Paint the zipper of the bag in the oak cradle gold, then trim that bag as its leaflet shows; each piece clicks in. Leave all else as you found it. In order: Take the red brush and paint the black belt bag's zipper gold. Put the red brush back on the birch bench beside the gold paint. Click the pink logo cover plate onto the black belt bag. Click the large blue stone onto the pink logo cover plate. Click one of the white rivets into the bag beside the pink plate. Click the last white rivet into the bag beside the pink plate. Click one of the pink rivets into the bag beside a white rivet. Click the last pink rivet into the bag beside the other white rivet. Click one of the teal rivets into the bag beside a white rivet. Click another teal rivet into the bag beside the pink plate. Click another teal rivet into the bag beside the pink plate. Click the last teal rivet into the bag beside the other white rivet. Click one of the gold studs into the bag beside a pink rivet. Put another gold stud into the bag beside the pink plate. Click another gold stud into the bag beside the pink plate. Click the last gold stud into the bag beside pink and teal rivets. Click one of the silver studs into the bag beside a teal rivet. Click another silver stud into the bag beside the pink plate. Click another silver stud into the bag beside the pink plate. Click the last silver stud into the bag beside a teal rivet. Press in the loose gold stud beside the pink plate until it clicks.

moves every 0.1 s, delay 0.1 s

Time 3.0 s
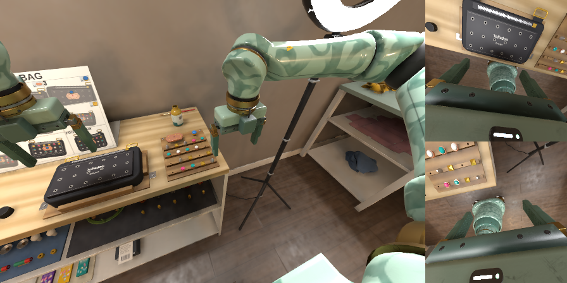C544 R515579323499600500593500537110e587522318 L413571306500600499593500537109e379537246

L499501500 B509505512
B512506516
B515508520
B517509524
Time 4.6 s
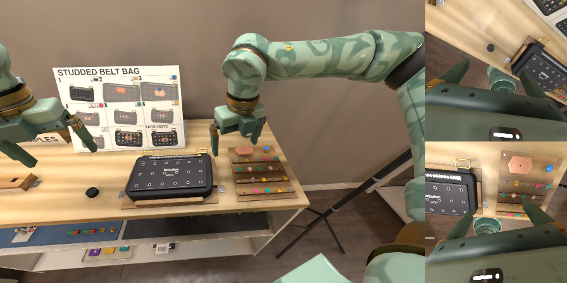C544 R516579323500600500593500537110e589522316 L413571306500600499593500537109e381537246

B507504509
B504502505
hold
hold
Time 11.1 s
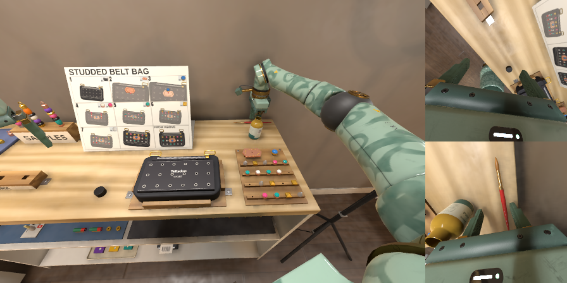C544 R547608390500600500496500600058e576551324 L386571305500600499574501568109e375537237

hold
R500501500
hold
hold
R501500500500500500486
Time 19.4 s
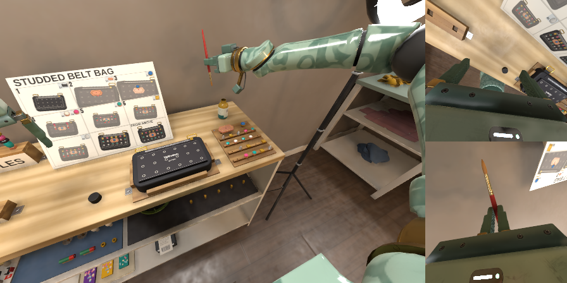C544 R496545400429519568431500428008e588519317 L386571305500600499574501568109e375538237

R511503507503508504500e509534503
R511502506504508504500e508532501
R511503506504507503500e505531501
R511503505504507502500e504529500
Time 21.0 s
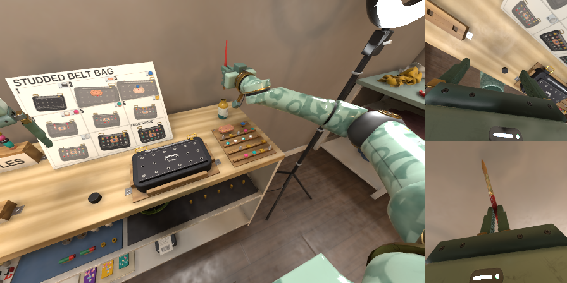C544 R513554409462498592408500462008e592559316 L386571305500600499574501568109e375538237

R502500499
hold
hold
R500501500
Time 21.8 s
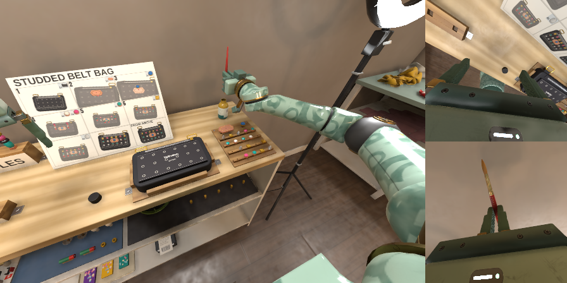C544 R514561409463497593407500463008e592563315 L386571305500600499574501568109e375538237

R500522499
R500525500500500501500
R500530500
R500534499
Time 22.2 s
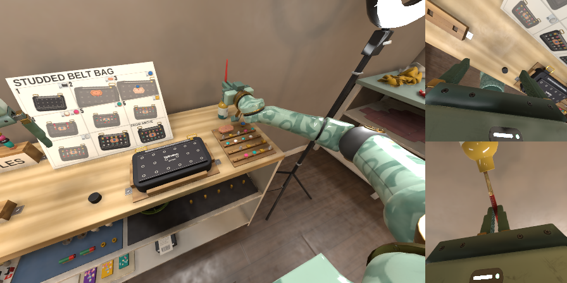C544 R514571409462497593407500462008e591567314 L386571305500600499574501568109e375538237

R500533499
R501527499
R500515499
R500502499
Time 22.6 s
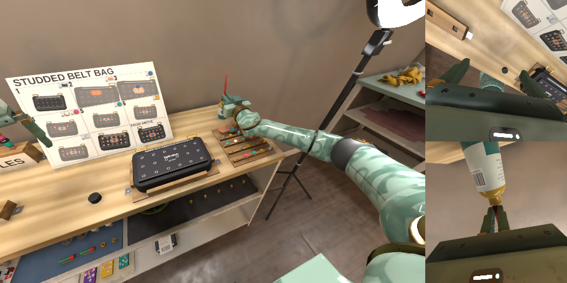C544 R514584408462496593407500462008e589575311 L386571305500600499574501568109e375538237

R501485500
R501469500
R500458499
R498453497
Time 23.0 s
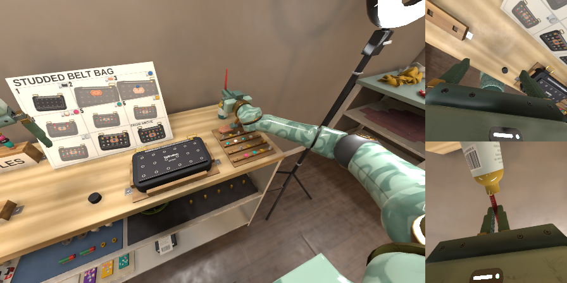C544 R514576409463497593407500463008e590572312 L386571305500600499574501568109e375538237

R493458488
R486469477
R479485466
R472498457
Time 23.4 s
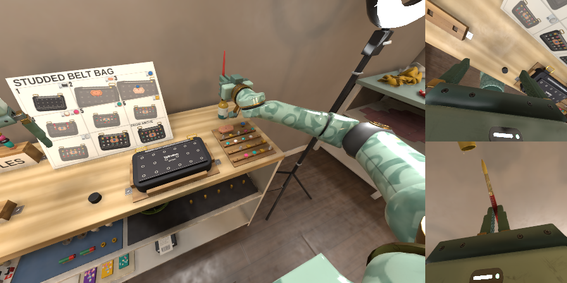C544 R508560399463497593407500463009e592565314 L386571305500600499574501568109e375538237

R470505454
R470507454
R470507454e481517501
R470507453
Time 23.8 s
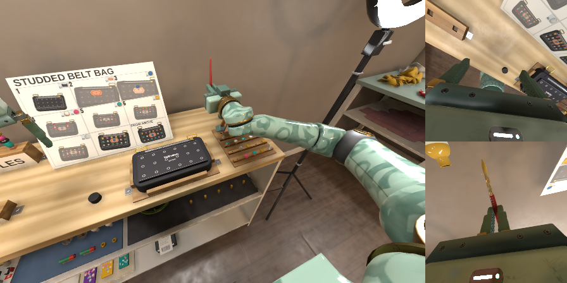C544 R495563379462497593407500462009e586572314 L386571305500600499574501568109e375538237

R470507453
R470508455
R473511459
R477514464
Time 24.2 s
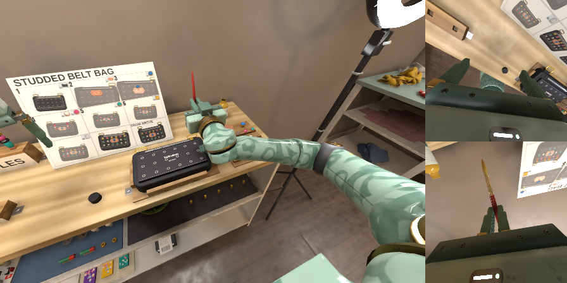C544 R482567360462497593407500462009e573583313 L386571305500600499574501568109e375538237

R485517477
R493519489
R498513496
hold
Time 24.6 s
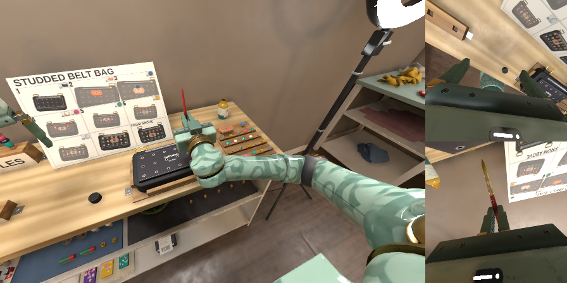C544 R478574353462496593407500462009e569588310 L386571305500600499574501568109e375538237

hold
hold
hold
hold
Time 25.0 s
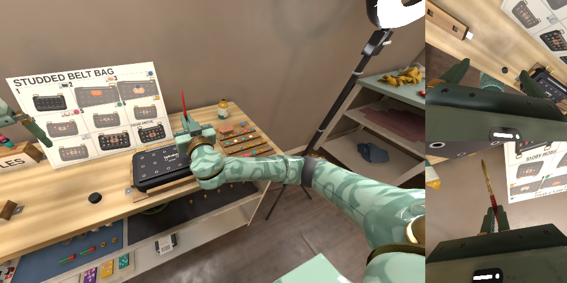C544 R478574353462496593407500462009e569589310 L386571305500600499574501568109e375538237

hold
R499503499
R498506498
R498507499
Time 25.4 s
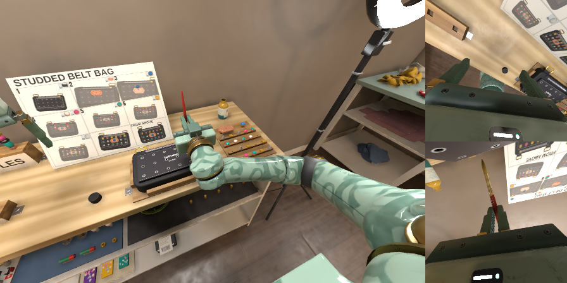C544 R477575353462496593407500462009e568589309 L386571305500600499574501568109e375538237

R499507499
hold
R501502500
hold
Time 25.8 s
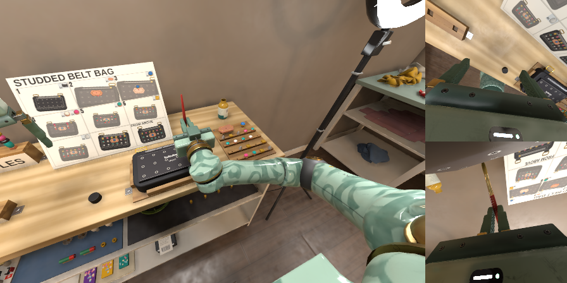C544 R477577353462496593407500462009e568590309 L386571305500600499574501568109e375538237

hold
hold
hold
hold
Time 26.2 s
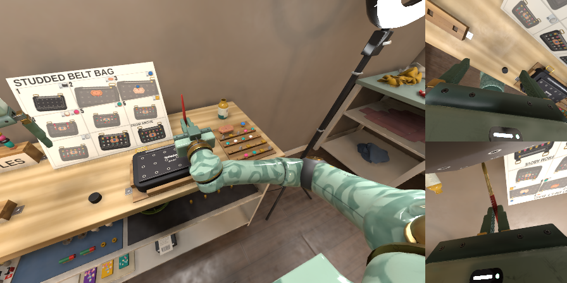C544 R477577353462496593407500462009e569590309 L386571305500600499574501568109e375538237

R502500500
R503500500
R499500499
R494500497e493499502
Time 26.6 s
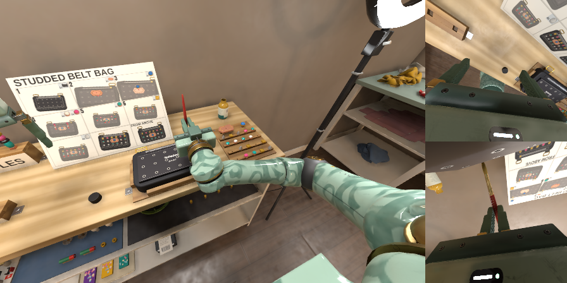C544 R477577353462496593407500462009e569590309 L386571305500600499574501568109e375538237

R491500496
R490500496
R490501496
R491501496
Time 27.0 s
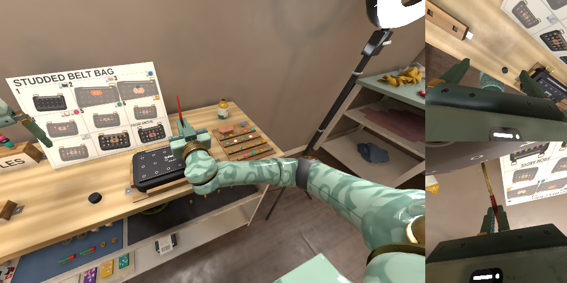C544 R473577351462496593407500462009e565590309 L386571305500600499574501568109e375538237

R491501495
R491500495
R490501495
R490501496
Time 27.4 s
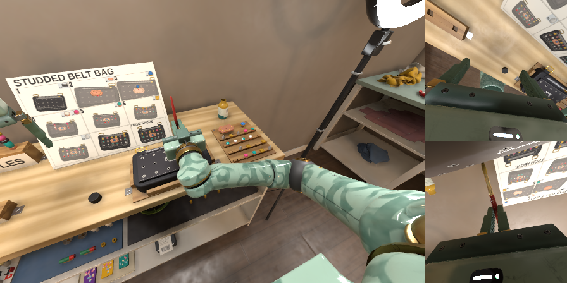C544 R469577350462496593407500462009e560592308 L386571305500600499574501568109e375538237

R490501496
R491500496
R491500496
R491500495
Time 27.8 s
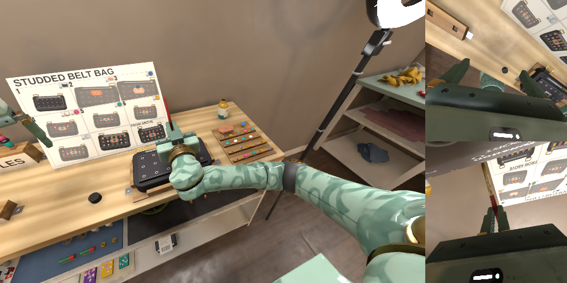C544 R465577348462496593407500462009e557592308 L386571305500600499574501568109e375538237

R491500495
R490500496
R491500496
R491501496
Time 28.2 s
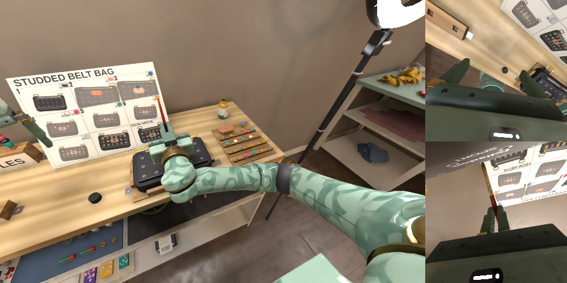C544 R461577347462496593407500462009e552593307 L386571305500600499574501568109e375538237

R491501496
R490500496
R490500496
R491500496
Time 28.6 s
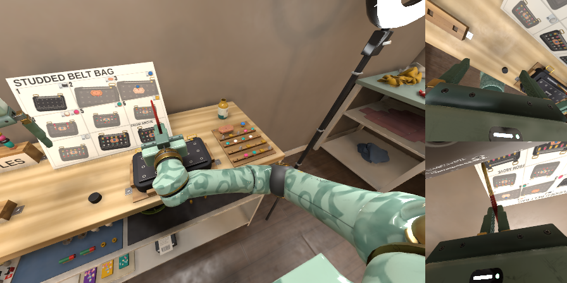C544 R457577345462496593407500462009e548594306 L386571305500600499574501568109e375538237

R491500496
R491500496
R491500496
R491500496
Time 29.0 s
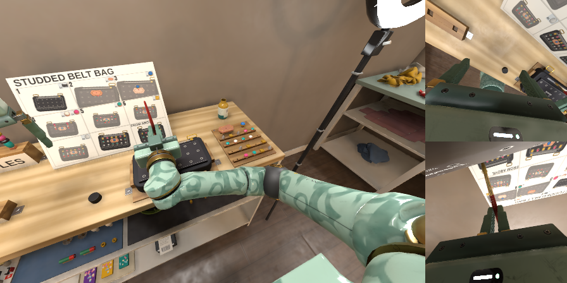C544 R452577343462496593407500462009e542594305 L386571305500600499574501568109e375538237

R491500495
R491500496e490498500
R490501496
R490500496
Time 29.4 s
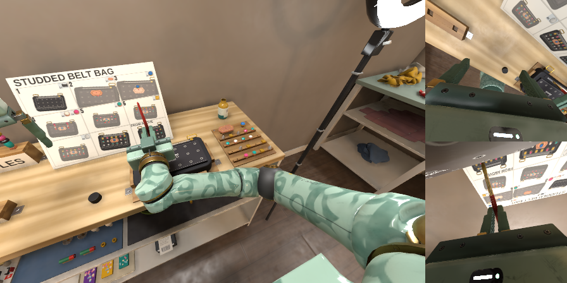C544 R449577341462496593407500462009e539593304 L386571305500600499574501568109e375537237

R491500495
R491500495
R491500496
R492500497
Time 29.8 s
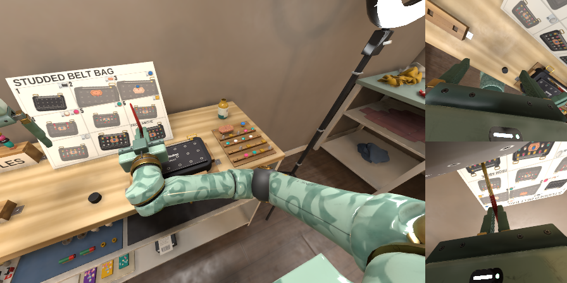C544 R444577339462496593407500462009e534593302 L386571305500600499574501568109e375537237

R498500499
R503500501
hold
hold
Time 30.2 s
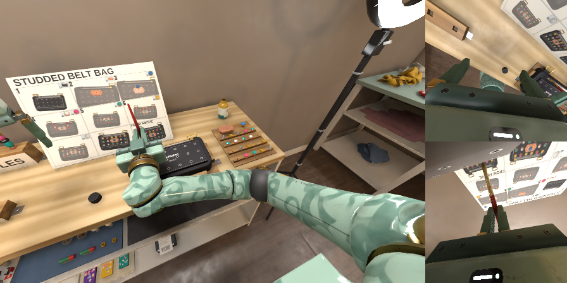C544 R444577339462496592407500462009e534593302 L386571305500600499574501568109e375538237

R501500500
hold
R501498500
R501487500
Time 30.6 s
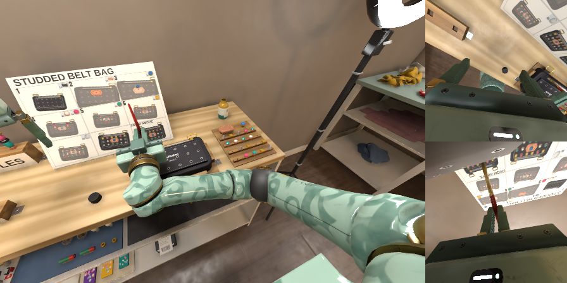C544 R444577340462496593407500462009e534593302 L386571305500600499574501568109e375538237

R503475502
R512473510
R522477521
R531485530e532488519
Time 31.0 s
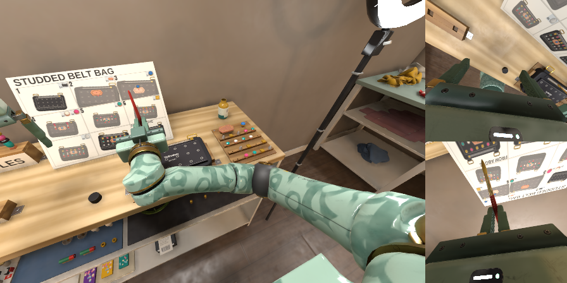C544 R448568343462497593407500462009e535591305 L386571305500600499574501568109e375538237

R537491535e540486520
R538494537
R538494538
R539494538
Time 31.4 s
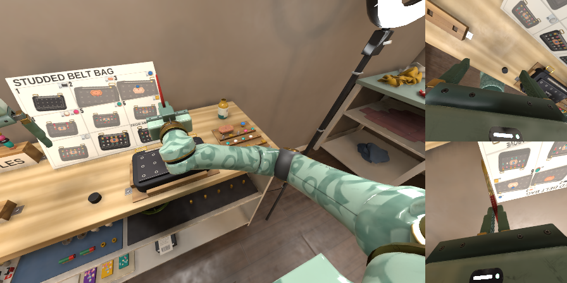C544 R463564359462496593407500462009e551585313 L386571305500600499574501568109e375538237

R539495537
R539494537
R539494537
R538494537
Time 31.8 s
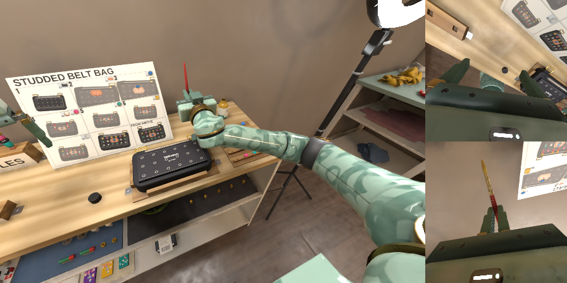C544 R480562375462497593407500462009e569578316 L386571305500600499574501568109e375538237

R538494537
R538496536
R538496537e527480498
R539498537
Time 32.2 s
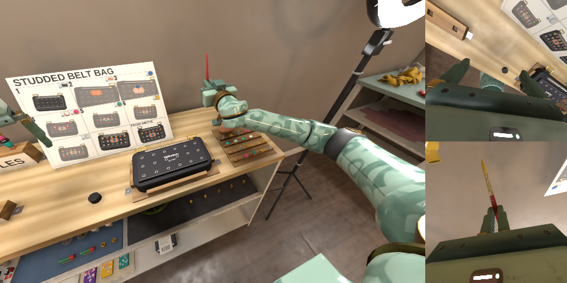C544 R497560392463496593407500462009e583570316 L386571305500600499574501568109e375538237

R537501536
R530502529
R523502521
R512501511
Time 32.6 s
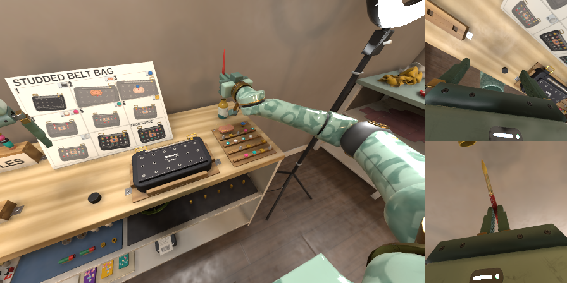C544 R512560407462497593407500462009e591564315 L386571305500600499574501568109e375537237

R504500503
hold
hold
hold
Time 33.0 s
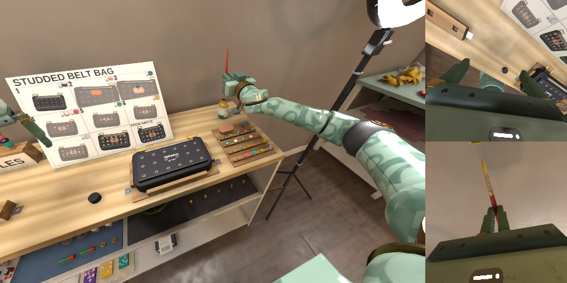C544 R514560409463497593407500463009e592564315 L386571305500600499574501568109e375537237

R499508499
R498517498
R499522499
R500524499
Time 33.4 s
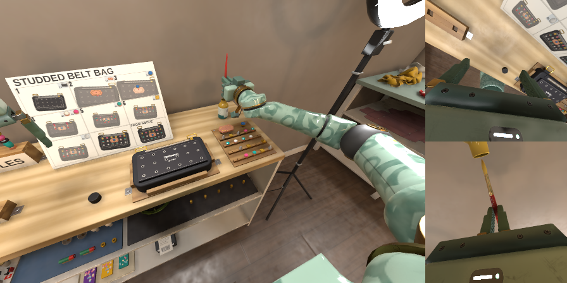C544 R513566408462497593407500462009e592566314 L386571305500600499574501568109e375537237

R500528499
R500533499
R501531500
R500524500
